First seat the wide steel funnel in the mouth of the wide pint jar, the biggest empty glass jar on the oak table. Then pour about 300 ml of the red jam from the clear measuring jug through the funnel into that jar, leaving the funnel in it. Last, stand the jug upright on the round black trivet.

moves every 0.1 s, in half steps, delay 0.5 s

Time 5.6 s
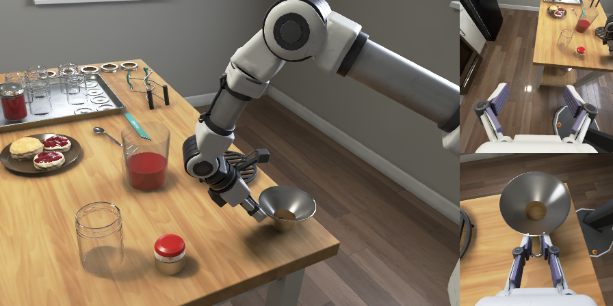C531 R527654447559577523537500407021e532543424 L466584297457564564583500555096e541502226

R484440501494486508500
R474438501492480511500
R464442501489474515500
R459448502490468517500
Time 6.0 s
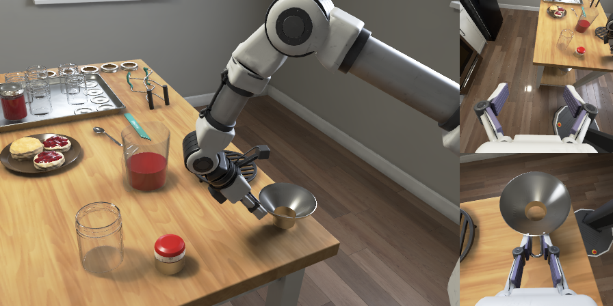C531 R527649447559577524537500407021e533538424 L466584297457564564583500555096e541502226

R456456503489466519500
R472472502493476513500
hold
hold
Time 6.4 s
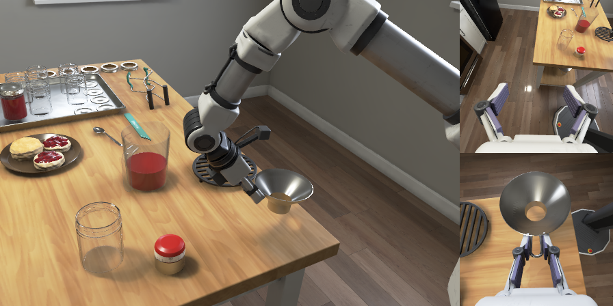C531 R522638448551582526548499412006e539526421 L466584297457564564583500555096e541502226

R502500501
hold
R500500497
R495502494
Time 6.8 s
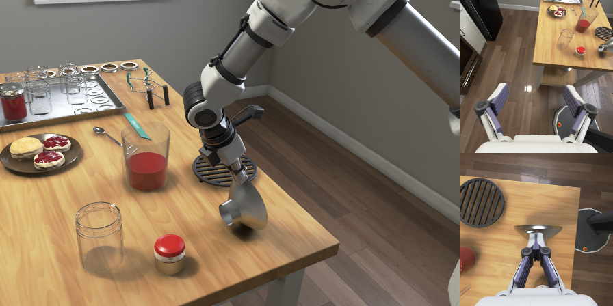C531 R515630448536588530564500423000e542520419 L466584297457564564583500555096e541502226

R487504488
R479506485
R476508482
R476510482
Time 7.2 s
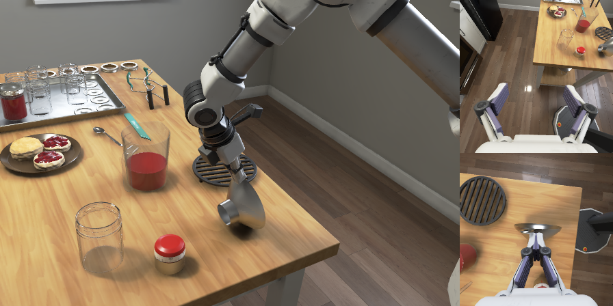C531 R514630448537588530564500423000e542520419 L466584297457564564583500555096e541502226

R477512484
R480510483
R482508484500498500500
R482504487498494499510
